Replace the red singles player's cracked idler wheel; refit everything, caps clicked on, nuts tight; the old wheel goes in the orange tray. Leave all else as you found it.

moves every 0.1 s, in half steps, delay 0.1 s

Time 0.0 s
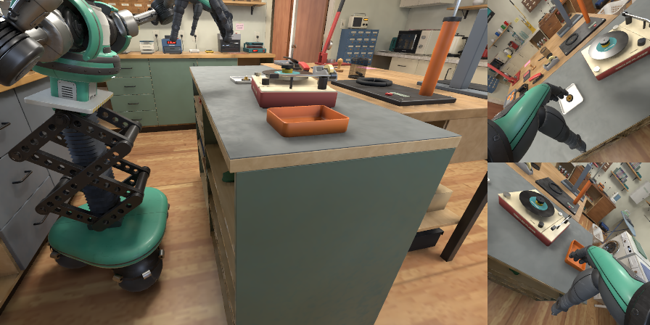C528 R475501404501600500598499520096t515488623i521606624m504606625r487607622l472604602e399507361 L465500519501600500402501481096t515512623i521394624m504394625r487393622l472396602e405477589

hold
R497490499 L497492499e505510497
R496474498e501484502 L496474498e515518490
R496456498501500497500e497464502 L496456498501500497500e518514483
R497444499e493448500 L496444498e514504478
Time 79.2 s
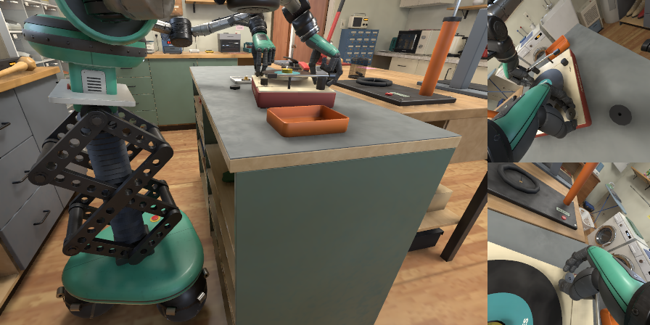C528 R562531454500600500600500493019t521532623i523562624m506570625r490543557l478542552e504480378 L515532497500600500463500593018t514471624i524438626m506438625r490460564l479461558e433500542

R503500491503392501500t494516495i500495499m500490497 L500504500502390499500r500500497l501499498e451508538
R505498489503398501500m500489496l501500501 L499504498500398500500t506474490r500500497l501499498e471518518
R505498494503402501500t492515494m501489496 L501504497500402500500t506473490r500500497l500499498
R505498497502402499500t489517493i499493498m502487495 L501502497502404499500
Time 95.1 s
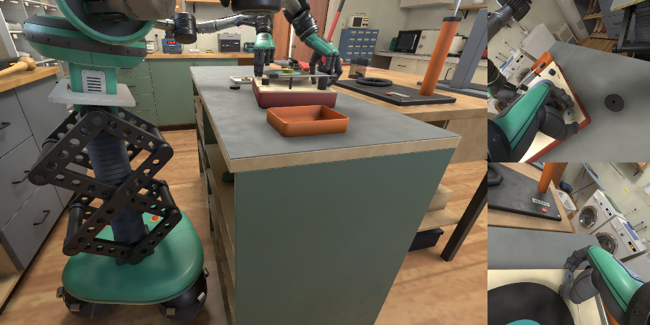C528 R562531453500600500588500452031t515524624i524569625m506569625r490540566l479539560e505480386 L515532497500600500505500600030t515476624i524432626m506431625r490460566l478461559e439496535

Rt500504500i500496500m500495500 Lt500497500i500507499m500505500
R500500500500498500500 Lt500497500i500506500m500505500
Ri500496500m500495500 L500498500502498499500t500496500i500499500m500502500
R498500501500498500500t500503500i500496500m500501500 Lt500496500i500498500m500499500
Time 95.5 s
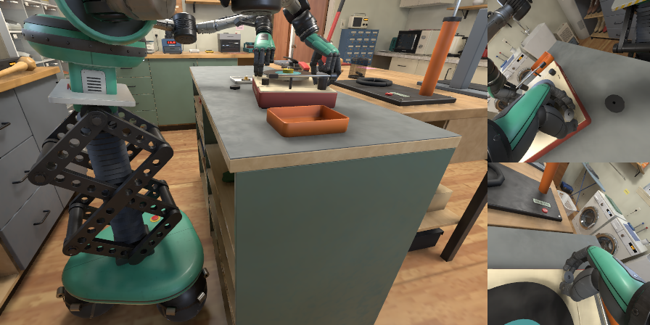C528 R562531453500600500588500453022t515528624i523565625m506565625r490540566l479539560e505480386 L515532496500600500504500600021t515473624i524438626m506435626r490460566l478461559e439497536

Rt500499500i500496500 L499500503500498500500t500491498i499506498m500505498r500500499
R500500500501474502500i500496500 L500500500500476500500t501483494i498512496m500512495r500500497l501499498
R499500498501434502500t500504499i500499500m500497499e489496437 L499500498500434500500t502483494i498512497m500513495e453514552
R495500496501402502500t501515496i499495498m500492497r500500498l500500498 L499500498500402500500t502481494i498511497m499512495r500500497l501499497
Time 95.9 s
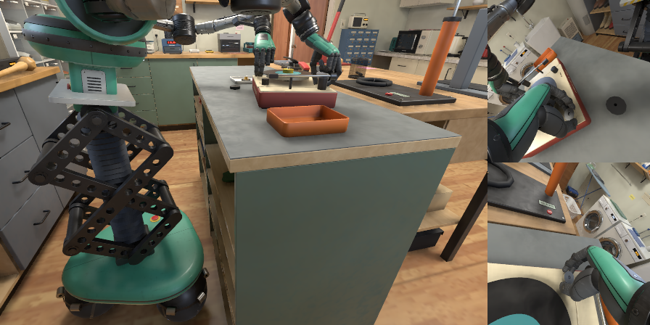C528 R563531453500600500594500465021t515527624i524561625m506566625r490540566l479539560e505480384 L515532496500600500491500600018t515470624i524439625m507436625r490460564l479461558e438497537

R492500496503390501500t502526491i498490496m499488495r500500497 L499500498500390500500t502479493i498512497m499512495r500500497
R497500495503392501500t501527490i498487495m499486494l501500497 L502500499500390500500t503475490i497513495m499514494r500500497l500500498
R498500494502398499500i498486495r500500497e477504445 L501500497502396499500r500500497l500500498e463508528
R500500493502402499500t499523491r500500497l501501498 L501500497502400499500r500500497l500500498
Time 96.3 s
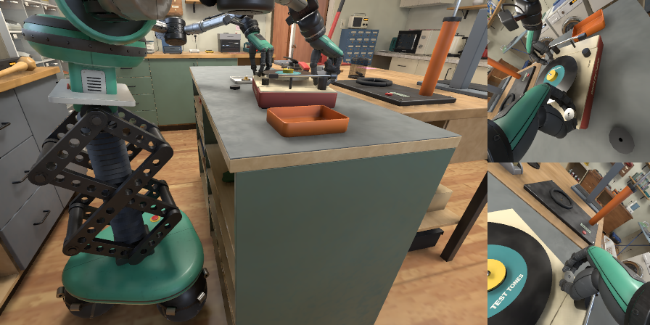C528 R562531453499600500592501539015t518532623i524561625m505565625r490540563l479539557e500481368 L515532496499600500424499566017t515470624i524440625m506436625r490460561l479460555e426499549

R503498491503404501500i498488496m500485494l500500498 L502500499502402499500l500499498
R504498492503406501500t498523491r500500497l500500498 L502500499502404499500r500499498l500499498
R506498491502406499500 L502500499502404499500
R509498492502402499500r500501497l500501498 L503500498500402500500
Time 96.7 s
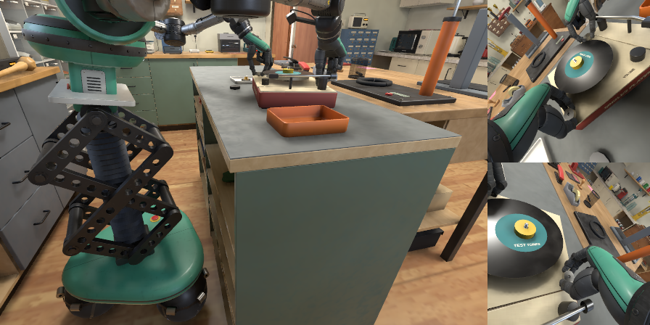C528 R561531453500600500546501589015t518532624i524560625m505564625r491540560l479540554e499483364 L515532496500600500400500502017t515470623i523439625m506436625r490459558l478459553e425500550

R509498492500398500500 L503500498500400500500t502476491i498514495r500499498l500499498e555492453
R510498493500396500500e529506596 L504500499501396502500
R511498495501402502500t496523491i497488495r499501498l500501498e528496616 L504498499503400501500e558482436
R509494496503436501500 L502496499503436501500r499498499e538478457
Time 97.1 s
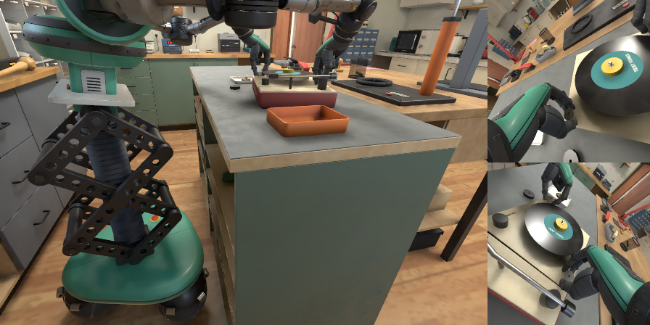C528 R561531452500600499475501597015t519533623i525561625m505565625r491541557l479541553e504486377 L515532496500600499424500435017t516470624i523440625m506436625r490458556l478458551e435499541

R508492497 L502496499501474502500
R508488497499496498500 L502492499e506478498
R508488497t495521492i497486495r500501500 L501494497e502478503
Le501484504
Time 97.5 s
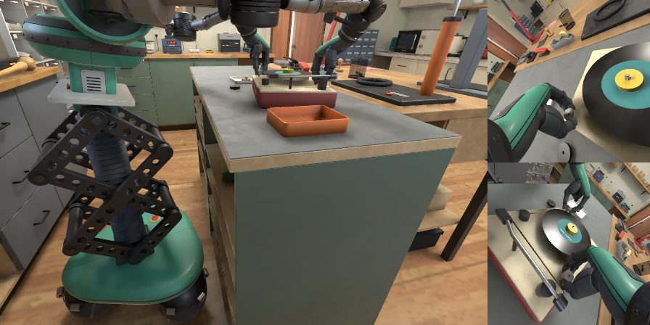C528 R562531452500600500456500590015t518533623i525561625m505566626r490542556l478541551e505486387 L516531496500600500438500422017t515470623i523440625m506436625r490457555l478458550e440495535

hold
R508488497t494521491
hold
hold
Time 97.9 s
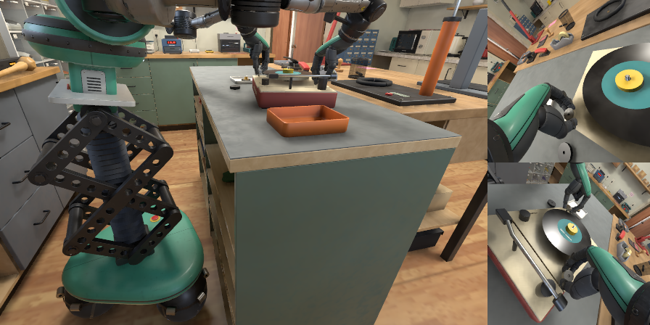C528 R562531451500600499456500590015t518533624i525561625m505566626r490543556l478541551e506486387 L516530495500600500438500422017t515470623i523440625m506436625r490457555l478458550e440493536

hold
Rt494521491m500483492
hold
L501500497
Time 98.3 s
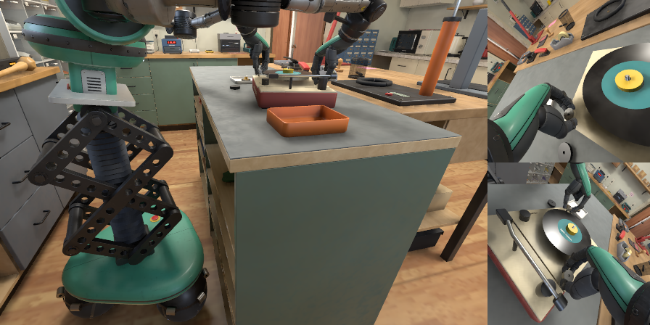C528 R562531451500600499456500590015t517533623i525561625m505566626r490543556l478541551e506486387 L516530495500600500438500422017t515470623i523440625m506436625r490457555l478458550e440493536

hold
hold
R509494499
R509498499
R509498499
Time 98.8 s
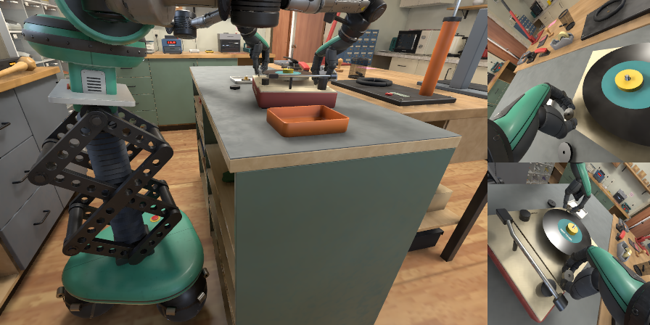C528 R562531451500600500456500590015t516533623i525561625m505566626r490543556l478541551e506486387 L516530495500600500438500422017t515470623i523440625m506436625r490457555l478458550e440493536

R509498499
hold
hold
R509498499500506500500t497511497i498493498m500491497
R509498499500510500500t500501500i500501500m500499500
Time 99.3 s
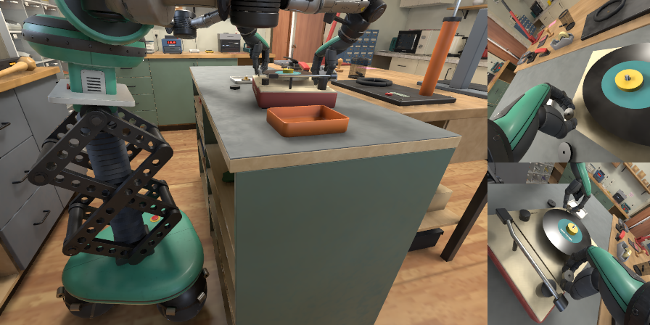C528 R561531451500600500456500590015t516533624i525561625m505566625r490543556l478541551e506486387 L516530495500600500438500422017t515470623i523440625m506436625r490457555l478458550e440493536

R509498499500520500500t500499500m500501500
R507500500499532498500t500499500i500501500m500501500
R504500499499562498500t498498499i499501499m500502499
R500500500500590500500t499498499i499500499
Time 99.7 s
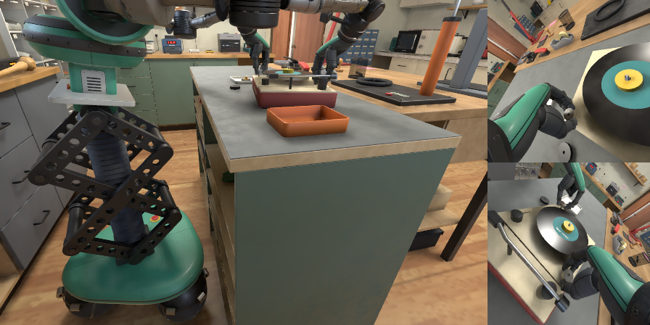C528 R562531452500600500469500595020t517531624i526565626m506568626r490543556l478541551e505486383 L516530495500600500438500422017t515470623i523440625m506436625r490457555l478458550e440493536

R497500499502602499500t499492500i499507499m500506500r500500503l500500502e472484410
R498500501502600499500t499492501i499507500m500504500r500499504l500499503
R497500502502596499500i498506500m501502500r500497504l501498506 L502498499
R496500505501594502500i499502500r500498505
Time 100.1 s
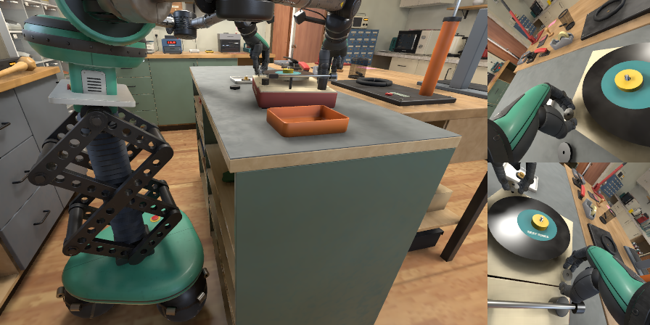C528 R562531452500600499534501594032t516525624i525571625m506572625r490542559l478541553e500484366 L516530495500600500438500422016t515470623i523440625m506436625r490457555l478458550e440493536

R496500505501594502500i499499500r500499505l500500503
R499500503500598500500r500500504l500500502
R502500503497604499500l500500502
R502500503497608499500r500500502
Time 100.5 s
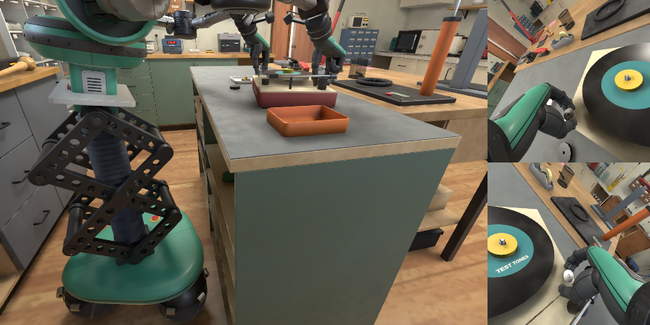C528 R561531453500600500586500552035t515522624i524572625m507572625r490540564l478540558e499481364 L516530495500600500438500422016t515470623i523440625m506436625r490457555l478458550e440493536

R503500505497610499500
R504500502499612498500
R504498502497598499500e519496589
R500498500497560499500
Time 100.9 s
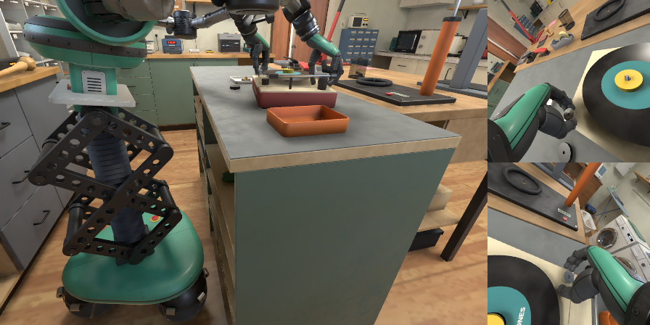C528 R562531453500600501597500477035t515522624i523572625m507573625r490540566l478540559e504481379 L516530495500600500438500422016t515470623i523440625m506436625r490457555l478458550e440493536

hold
hold
hold
R500500500
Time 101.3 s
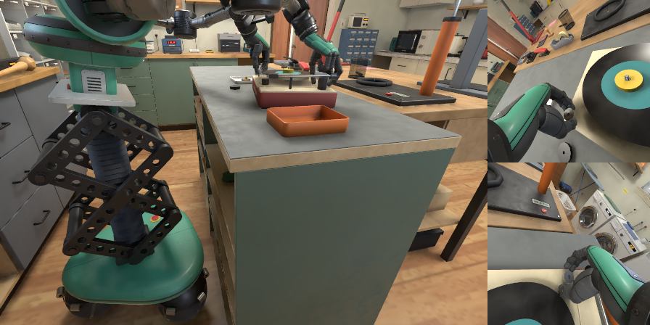C528 R562531453501600500588499452035t515522624i523572625m507572625r490540566l478540559e505480386 L516530495500600500438500422016t515470623i523440625m506436625r490457555l478458550e440493536

R500500500t500501500m500499500
Rt500505500i500496500m500495500
hold
R500500500501498502500t500504500i500496500m500495500
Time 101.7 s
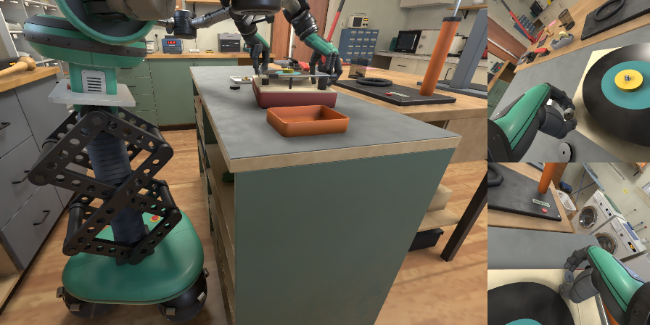C528 R562531453500600500588500452032t515523624i523571625m507571625r490540566l478540559e505480386 L516530495500600500438500422016t515470623i523440625m506436625r490457555l478458550e440493536

Rt499504500i500496500m500495500
R501500497500498500500t499504500i500496500m500495500
Rt500504500i500496500m500501500
R500500500500498500500t500499500i500496500m500501500
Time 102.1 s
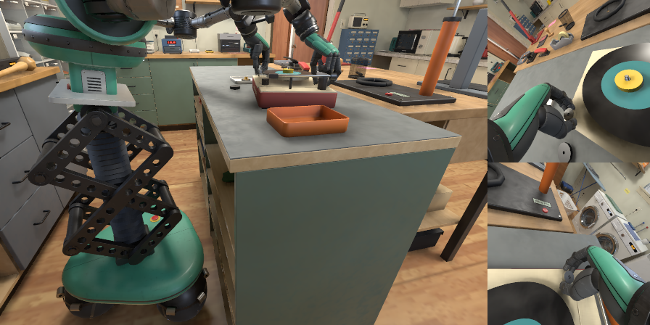C528 R562531453500600500588500453021t515529625i523565625m507565626r490540566l478540559e505480386 L516530495500600500438500422016t515470623i523440625m506436625r490457555l478458550e440493536

R500500500500496500500i500496500
R499500498500470500500i500495500
R498500497501432502500t500507498i500498499m500496498r500500499e487496434
R495500496501404502500t501517495i499494497m499492497r500500497l501500498
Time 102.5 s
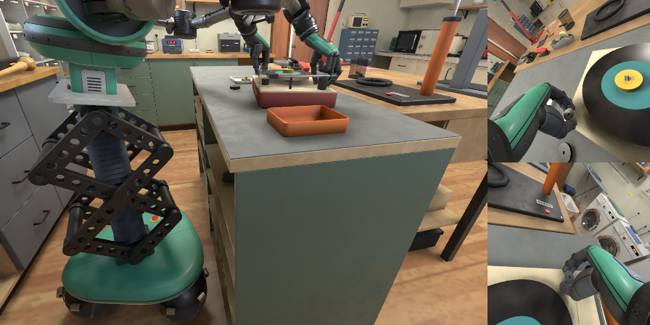C528 R562531453500600500592500461021t515528624i524562626m507567626r490540566l478540559e505480383 L516530495500600500438500422017t515470623i523440625m506436625r490457555l478458550e440493536

R495500496503392501500t502526491i498489495m499488495
R497500495503392501500t501527490i498486495m499487495r500500497l501500497
R500498493503394501500i498488496r500500497e475504442
R502498492503398501500m500486495r500500497l500500498
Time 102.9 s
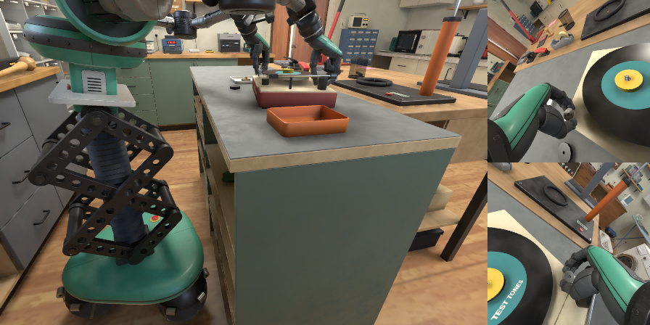C528 R562531453499600500595501532016t517532624i524560624m506565625r490540563l479540557e500481368 L516530495500600500438500422017t515470623i523440625m506436625r490457555l478458550e440493536

R503498491502402499500r500500497l500500498
R504496492503418498500r500500497l500500498
R505494494502454499500
R505492494t499524490r500501498l500501498
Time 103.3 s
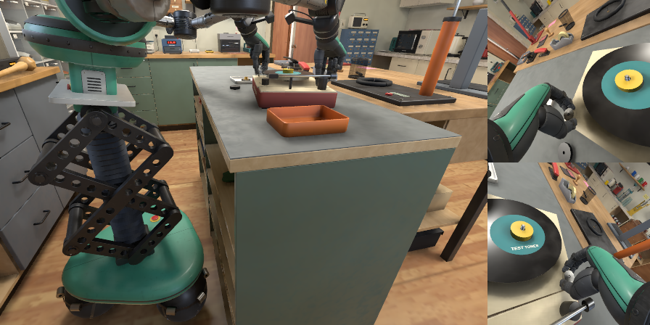C528 R561531453500600500554500584015t517532624i524560625m506565625r490540560l479540554e499483364 L516530495500600500438500422017t515470623i523440625m506436625r490457555l478458550e440493536

R507490495
R507488495
Rt498524491m500486494r500501498l500501498
hold
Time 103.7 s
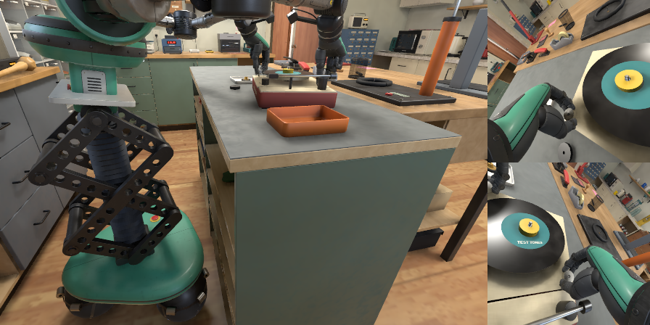C528 R561531452500600499548501588015t518533624i524560625m506566625r490541558l478541552e499484364 L516530495500600500438500422017t515470623i523440625m506436625r490457555l478458550e440493536

hold
R507494495t497524491r499502499
R507500495
hold
hold
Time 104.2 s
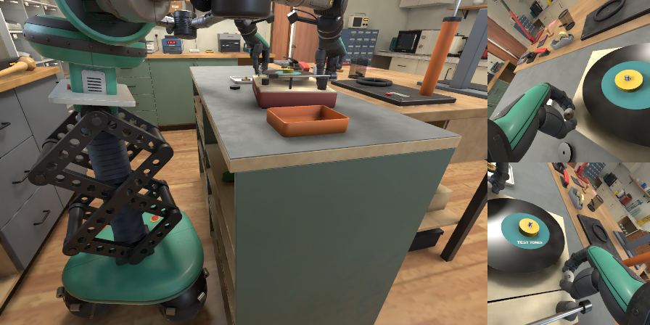C528 R561531453500600500548500588016t517532624i524560625m507566625r490543556l478542551e499484364 L516530495500600500438500422017t515470623i523440625m506436625r490457555l478458550e440493536

R507500495500504500500t497518493i498491497m499489496
R507500495500510500500t499506498i499497499m500496499
R507498495500518500500t500499500i500501500m500501500
R505500497500530500500i500502500
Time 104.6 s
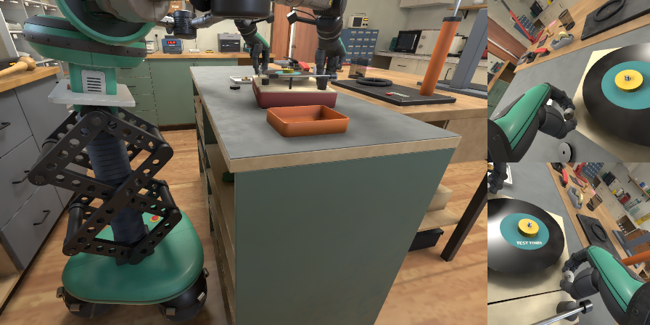C528 R561531453500600500551500586017t517531624i524560625m507566626r490543556l478542551e499483364 L516530495500600500438500422017t515470623i523440625m506436625r490457555l478458550e440493536

R503500498500556500500t500499500i500502500m500502500e497484495
R503500498498580501500t499498500i500502500m500502500
R501500502498594501500t499494500i499505500m500506500r500499501l500499501
R501502504499598498500t499492500i499508500r500499502
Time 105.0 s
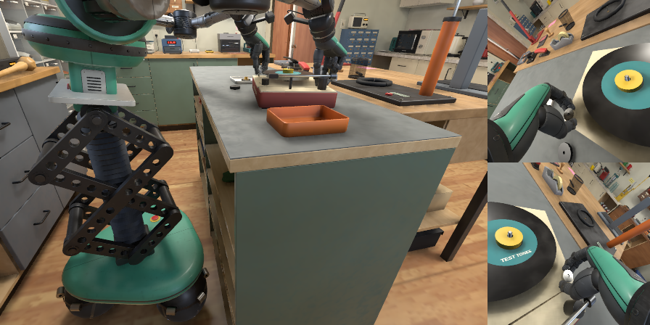C528 R562531452499600500583501556023t517529624i525564625m507568625r490543556l478542551e499481365 L516530495500600500438500422016t515470623i523440625m506436625r490457555l478458550e440493535

R502500503499600498500t499494500i499508500m500504500r500498506l500499504
R502500503499600498500t499497500i499504500r500499504e525490568
R502500503497600499500m500499500l501499506
R502498503497596499500t499500500r500500502
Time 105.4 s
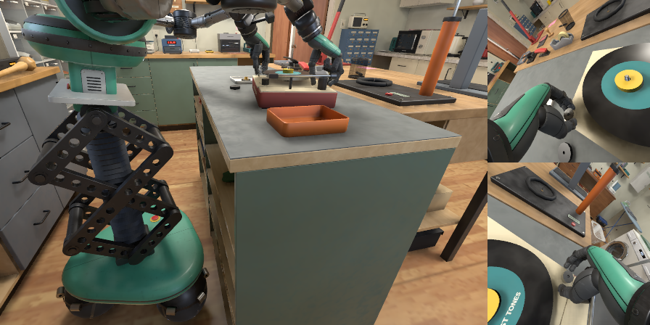C528 R562531453500600501600500497036t516522624i524572625m507573625r490541560l478540554e503480373 L516530495500600500438500422016t515470623i523440625m506436625r490457555l478458550e440493535

R499498503498566501500l501499504
R498500501r500500502
Rr500500502
Rr500500502
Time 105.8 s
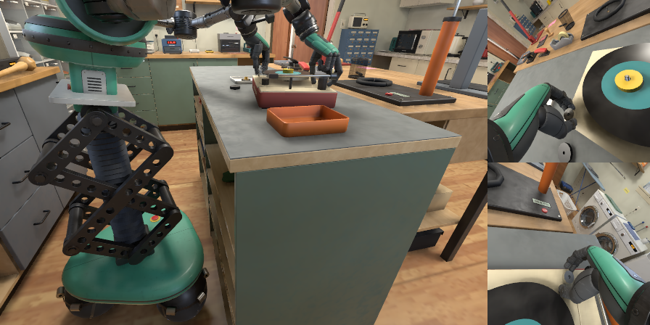C528 R562531454500600500588500452035t515522624i523572625m507572625r490541563l479539559e505480386 L516530495500600500438500422017t515470623i523440625m506436625r490457555l478458550e440493536

Rt500502500i500498500m500497500r500500503
Rt500505500i500496500m500495500
Ri500496500m500495500
R500498500500498500500t500504500i500496500m500495500
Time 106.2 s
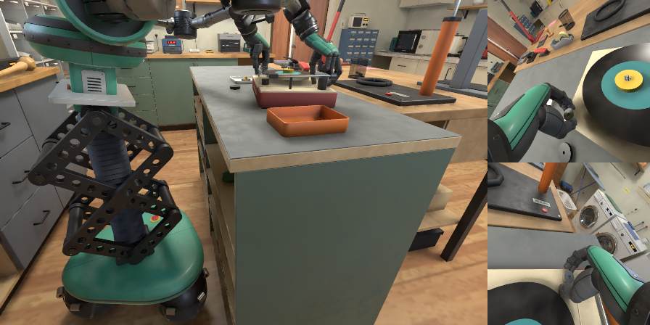C528 R562531453500600500588500452029t515525624i523569625m507568625r490541566l479539559e505480386 L516530495500600500438500422017t515470623i523440625m506436625r490457555l478458550e440493536

Rt500504500i500496500m500497500
Rt500504500i500496500m500500499
R499500498500498500500t500504500i500496500
Rt500499500i500496500
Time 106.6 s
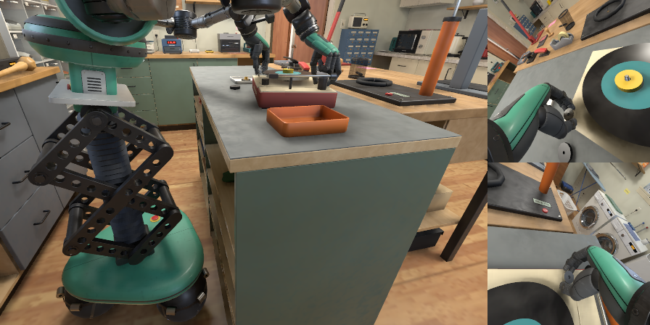C528 R562531454500600500588500453023t515528624i523565625m507567626r490541566l479539559e505480386 L516530495500600500438500422016t515470623i523440625m506436625r490457555l478458550e440493536

R501500497500494500500i500495500
R499500498500462500500t500505499i500499500m499498500e494494466
R497500499501424502500t501517496i499494498m499493498r500500497l500500498
R497500495501400502500t502523492i499492496m499490496l501500497
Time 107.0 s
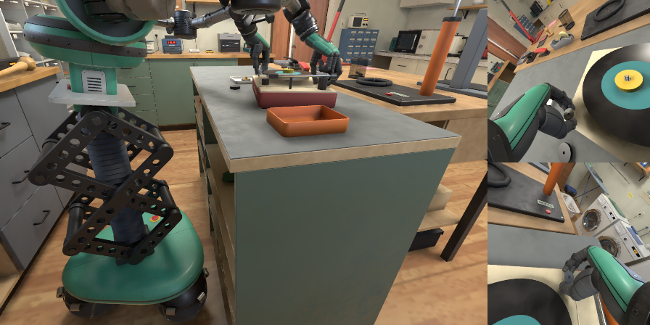C528 R562531454500600500593500463021t515528625i523562626m507567625r490541566l479539559e505480383 L516530495500600500438500422017t515470623i523440625m506436625r490457555l478458550e440493536

R497500492503392501500t501523492i499490496m500490496r500500497e473504414
R498500494503392501500t500524491i498488496m500489496r500500497l501501497e473504429
R500498493503394501500t498524491i498487496m500489496r500500497
R502498492502400499500t498524490r500500497l500500498
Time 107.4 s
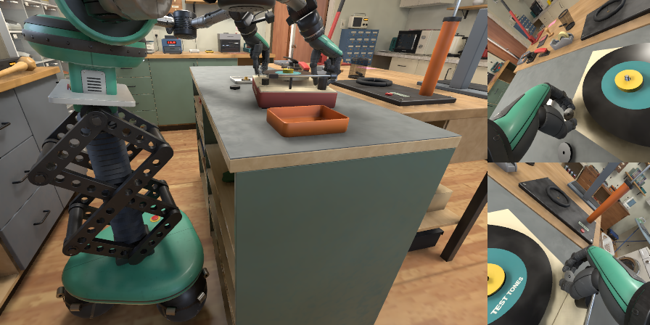C528 R561531453499600499594501535015t518533624i524561625m506565624r490540562l479539556e500480367 L516530495500600500438500422017t515470623i523440625m506436625r490457555l478458550e440493536

R504498492503406498500r500500497l500500498
R505496494504426499500
R505494494503460501500r500501497l500501498
R507492495
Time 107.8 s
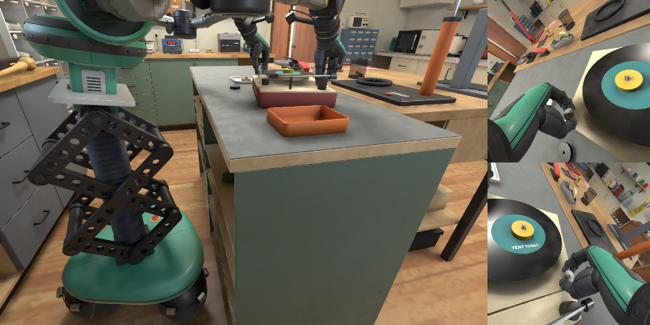C528 R561531452499600500550500587015t518533624i524561625m506565624r490540559l479540553e499483364 L516530495500600500438500422017t515470623i523440625m506436625r490457555l478458550e440493536

R505490497
R505488497502500499500t496523490i497487495r500501499l500501499
hold
hold
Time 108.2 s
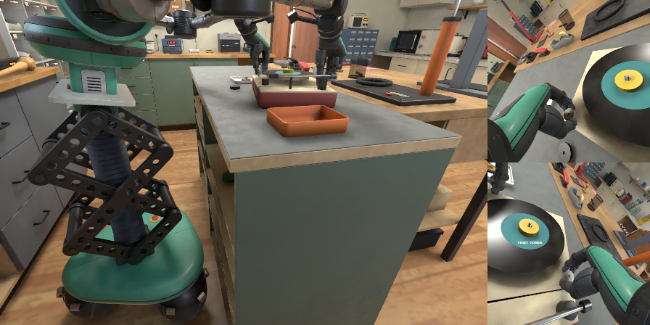C528 R561531452499600500548500588015t518533624i524561625m506566625r490542557l478541552e499483364 L516530495500600500438500422016t515470623i523440625m506436625r490457555l478458550e440493536

R507494495r499501499
R507498495
R507500495
hold
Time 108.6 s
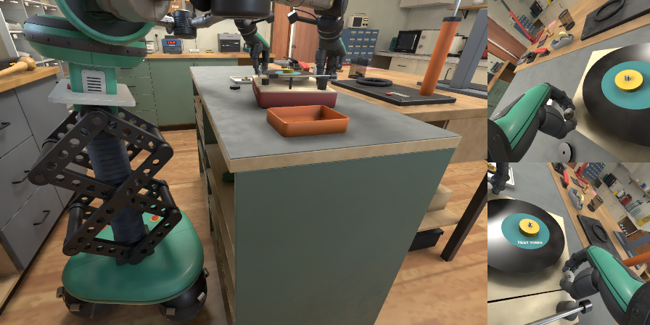C528 R561531453499600500548500588015t517533624i524561625m506565625r490543556l478541551e499484364 L516530495500600500438500422017t515470623i523440625m506436625r490457555l478458550e440493536

hold
R507498495499504498500t497512496i499494498m500494498
R507498495499510498500t500501500i500500501m500500501
R507498495500518500500t500499500i500501500m500501500e497488495
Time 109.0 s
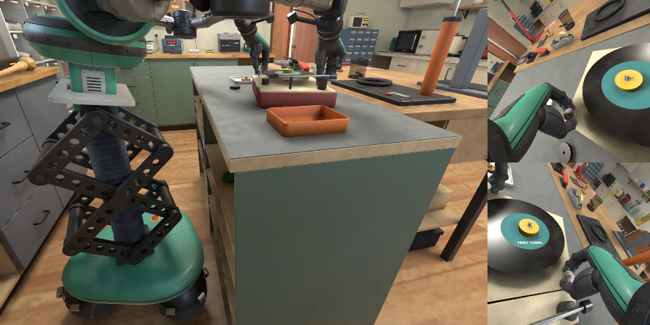C528 R561531453500600500549500587016t517532624i524561625m506565625r489543556l478541551e499484364 L516530495500600500438500422017t515470623i523440625m506436625r490457555l478458550e440493535

R505500497500530500500t500499500i500502500m500502500
R502500499498556501500t499499499i500502499m500502499
R500502500498580501500t499499500i499502500m500503500
R499500503500594500500t498492500i499507500m500506500r500500503l500499502
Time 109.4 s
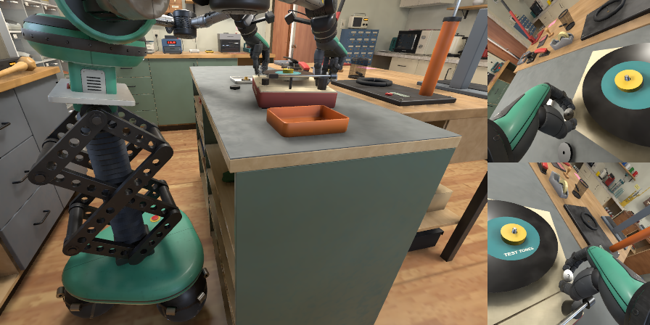C528 R562531452499600500573501569022t517529624i524565625m506568625r489543556l478541551e498481363 L516530495500600500438500422016t515470623i523440625m506436625r490457555l478458550e440493535

R502500503499598498500t498491500i499508499r500499504l501498505
R502500503497600499500t498493500i500508499m500502500r500498507l500499504e523490555
R502498503497600499500t499498500i500505500m500499500
R503498505499600498500i500500501r500501503l500500502e525488587
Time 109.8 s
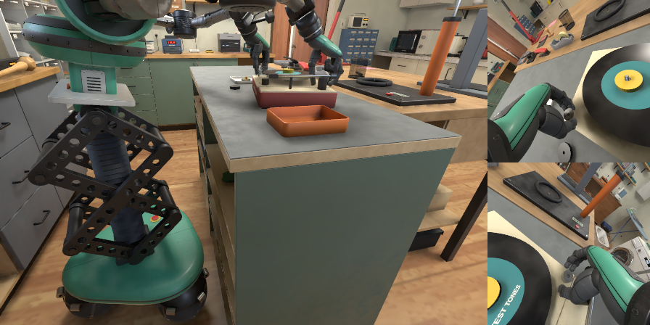C528 R562531453500600500600500506037t516521624i523574625m506573625r490541562l478540555e501480370 L516530495500600500438500422016t515470623i523440625m506436625r490457555l478458550e440493536

R503496505499596498500t500501500r500500502
R499498503498564501500i500497500r500500502l501500502
R497502499498526501500
Rl501500502
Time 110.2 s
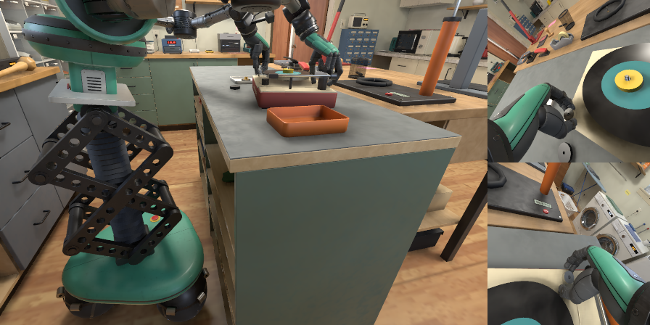C528 R562531453500600500588500452035t515521624i523572625m506572625r490541565l478540558e505479386 L516530495500600500438500422016t515470623i523440625m506436625r490457555l478458550e440493535

Rr500499501
hold
Rl500499501
R500498500
hold
R500498500
hold
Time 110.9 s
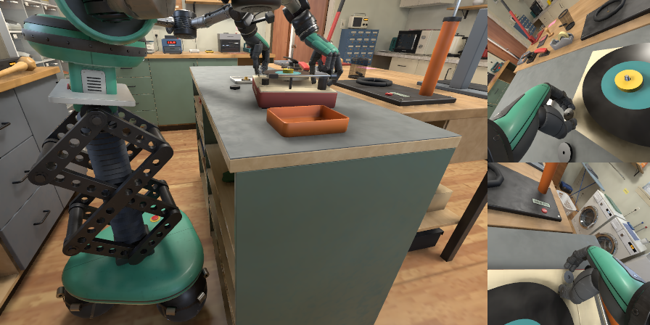C528 R562531453500600500588500452035t515521624i523572625m506572625r490540566l478539560e505479386 L516530495500600500438500422016t515470623i523440625m506436625r490457555l478458550e440493535

hold
Rt500504500i500496500m500496500
Lt504477492i499513495m499515494
Rt500504500i500496500m500496500
R500500500500498500500t499503500i500496500m500496500
Rt499503500i500496500m500496500 Lt503476492i498510496m500514494
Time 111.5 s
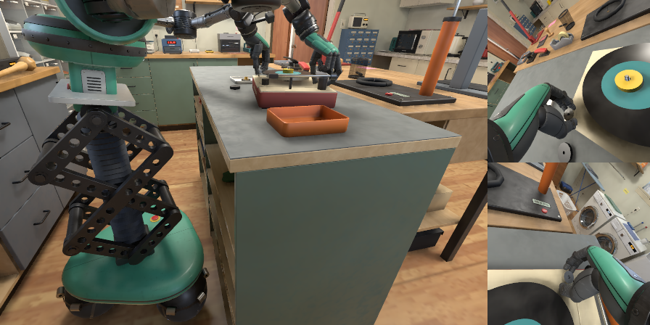C528 R562531453500600500588500453027t516526624i523567625m506567625r490540566l478539560e505479386 L516530495500600500438500422016t515470624i525441625m505437625r490457555l478458550e440493536

R499500498500498500500t500503500i500496500m500496500
Rt500503500i500496500m500501500
R499500498500492500500t500503500i500496500
R499500498501458502500t500504500i500495500
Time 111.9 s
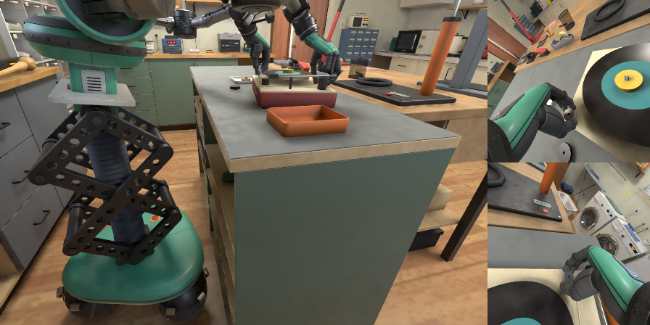C528 R562531453500600500589500454021t515529624i523563625m506566625r490540566l478539560e505479386 L516530495500600500438500422016t515470624i525441625m505437625r490457555l478458550e440493536

R498500497501420502500t500504499i500498499m500497499
R497500495501398502500t501512496i499494497m500492497r500501498l501501498e477500414
R495500493503392501500t501522492i498490496m499488496r500500497
R498498494503392501500t501526490i498487495m499487495l501500497
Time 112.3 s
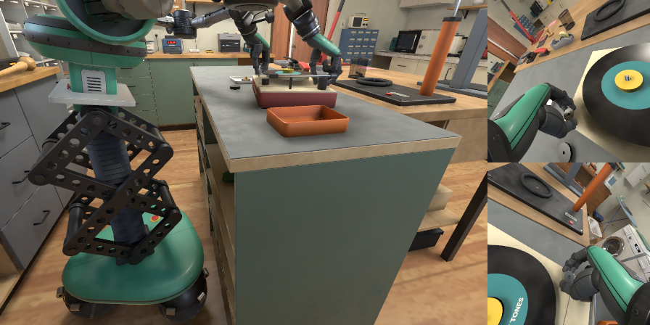C528 R562531453499600500600501509017t517531624i524561625m506566625r490540565l479539559e503479374 L516530495500600500438500422016t515470624i525441625m505437625r490457555l478458550e440493536

R500498493502396499500t500524491m500486495r500500497l501500497
R502498492502400499500t499523491i498488496m500486495r500500497
R503498491503406501500r500500497l500500498
R504496492504428499500r500500497l500500498e500504500
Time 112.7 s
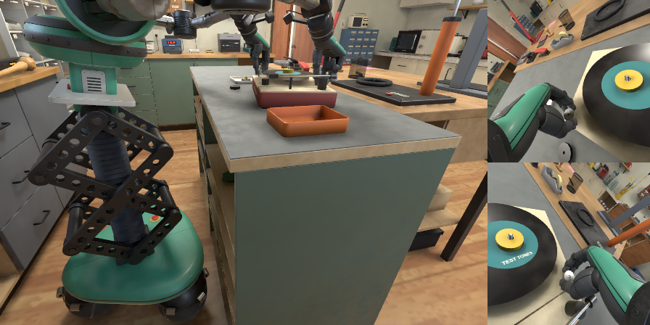C528 R561531453499600499568501574015t518533624i524560625m506565625r490540562l479540555e499481364 L516530495500600500438500422016t515470624i525441625m505437625r490457555l478458550e440493536

R505492494503464498500
R505490494502490499500t497523491r500501497l500501498
R505488494
R507488495500500500500
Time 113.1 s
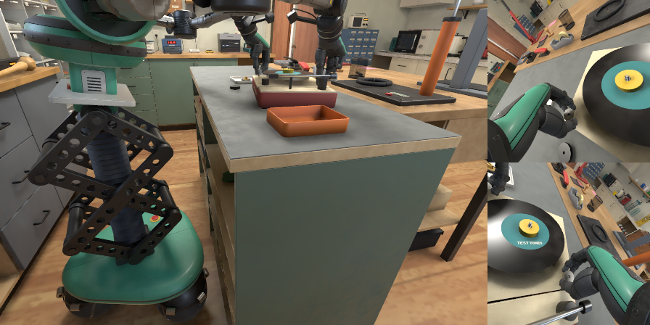C528 R561531453500600500548500588015t518533624i524560625m505565625r490540558l478540553e499482364 L516530495500600500438500422016t515470624i525441625m505437625r490457555l478458550e440493536

Rt496523491m500486494r500501499l500501498
hold
hold
R507494495r500501499
